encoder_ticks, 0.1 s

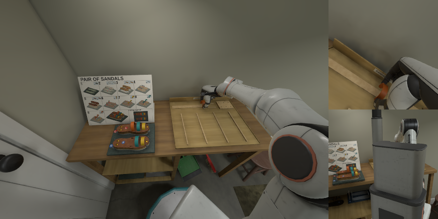R joints -31 19 96 16 30 -40, 621 404 843, 6 6 -100, 70 71 9, 24, tips 21 35 177, 21 99 178, 9 62 95, -14 58 85, -30 58 77. Torso joints 318. Base. Head 43 46. Camera 0 213 1386, 51 47 -72, 68 -73 0
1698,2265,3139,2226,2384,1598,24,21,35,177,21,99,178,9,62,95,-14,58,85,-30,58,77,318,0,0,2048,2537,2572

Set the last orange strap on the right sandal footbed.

1698,2251,3115,2186,2426,1620,9,23,56,172,24,78,173,9,62,91,-14,59,81,-30,59,74,318,0,0,2048,2536,2572
